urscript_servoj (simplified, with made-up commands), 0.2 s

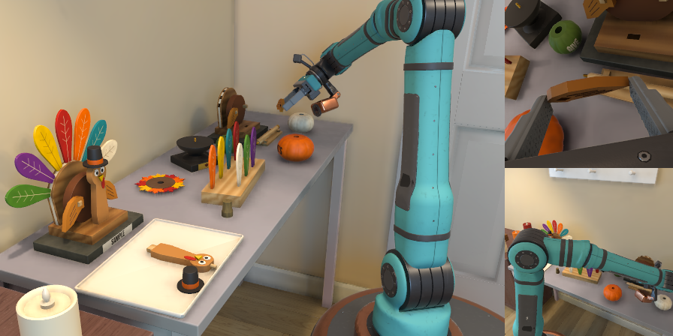R joints 60 5 109 51 81 84, 510 -427 121, 61 49 -62, 44 -86 -25, 77. Base. Camera 109 1137 556, 28 -88 -37, -95 -31 2
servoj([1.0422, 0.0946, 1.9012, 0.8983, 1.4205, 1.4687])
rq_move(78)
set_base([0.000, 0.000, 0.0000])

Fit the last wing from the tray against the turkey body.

servoj([1.0159, 0.1856, 1.8296, 0.9427, 1.3470, 1.8472])
rq_move(101)
set_base([0.000, 0.000, -0.0001])
